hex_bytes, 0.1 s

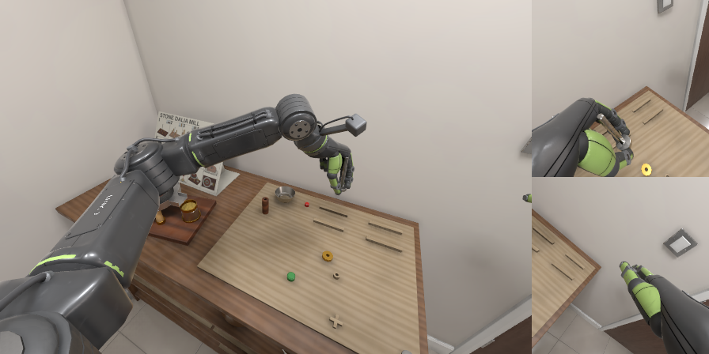R 475 295 216, 0 100 -1, 39 1 92, 30, tips 56 104 74, 27 144 96, 4 154 102, -18 145 97, -40 123 85. L 180 323 412, 24 95 -21, -65 0 -76, 17, tips 16 -30 124, 24 -62 125, 7 -62 126, -10 -43 56, -22 -42 51. Base. Head 28 36. Camera 621, 0 58 81, 100 0 0

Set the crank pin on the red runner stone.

7FA7FE801800800800B12800800800800800800800800800800800800800800800808801801800800800FBD80080080080080080080080080080080080080080080080680B804800800
